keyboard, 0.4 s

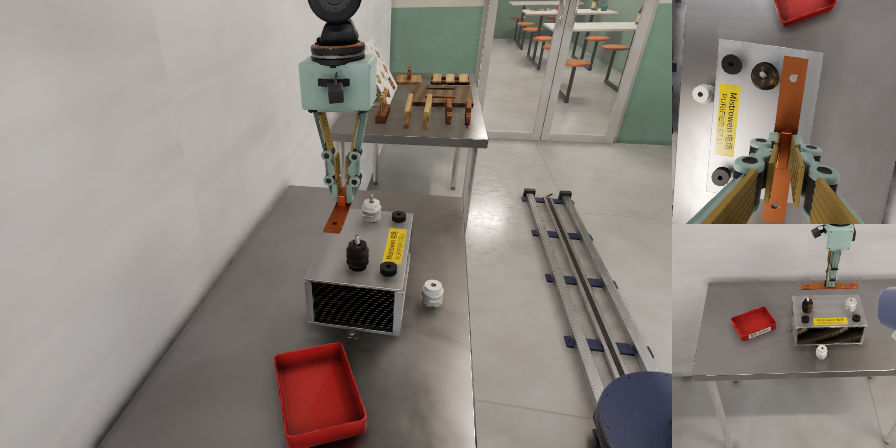R 4 368 764, 2 100 0, -97 2 22, 13. Camera 599, -2 51 86, 100 3 0

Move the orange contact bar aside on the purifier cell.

> a9 f60 w2 x13
